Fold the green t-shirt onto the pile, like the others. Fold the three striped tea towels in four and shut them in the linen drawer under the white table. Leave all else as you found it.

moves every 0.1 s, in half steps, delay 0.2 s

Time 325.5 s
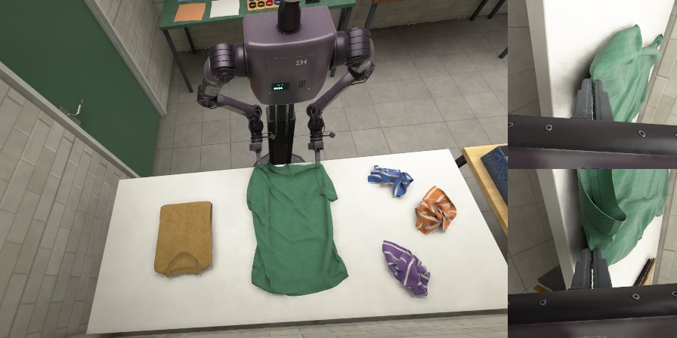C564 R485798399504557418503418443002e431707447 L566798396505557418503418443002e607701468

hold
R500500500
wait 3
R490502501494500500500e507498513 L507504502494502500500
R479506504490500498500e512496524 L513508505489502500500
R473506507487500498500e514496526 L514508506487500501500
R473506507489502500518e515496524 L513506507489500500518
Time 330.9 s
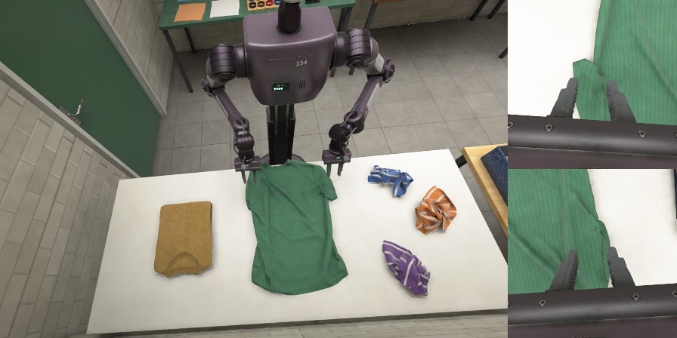C564 R476759358501592461400500496036e440704462 L573759362502592461400500495036e622697457

R484572538523500500500 L512570538523500500500
R484566535520500500500 L512564536520500500500
R490540521511500500500 L508538523511500500500
L501510510
hold
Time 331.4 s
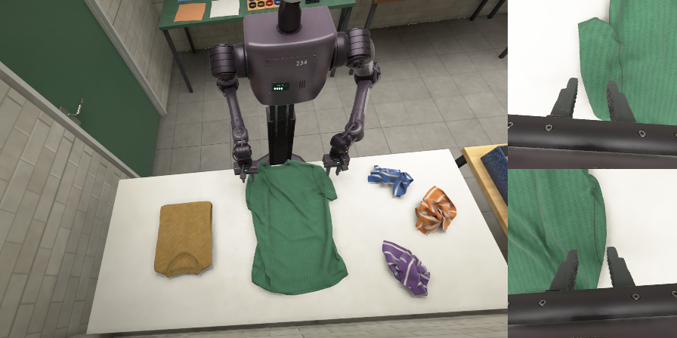C564 R473777367501598479400500495036e455706465 L577777372501598479400500495036e612703460

R499498501500500500500 L499498501
hold
hold
R499498501
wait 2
R506524533 L487524521
R514548564 L474548542
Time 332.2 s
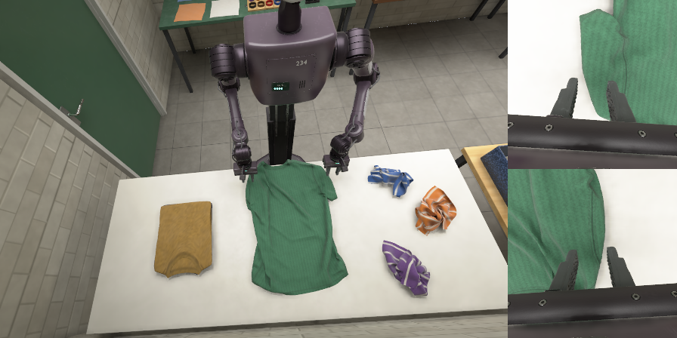C564 R472780368501598483400500495036e456706465 L578780374501598482400500495036e612703460

R518554577500498500500 L471554550503500500500
R518552571 L474552548
R510544543 L484544529
R503536514 L496534510
R500530500 L497530500
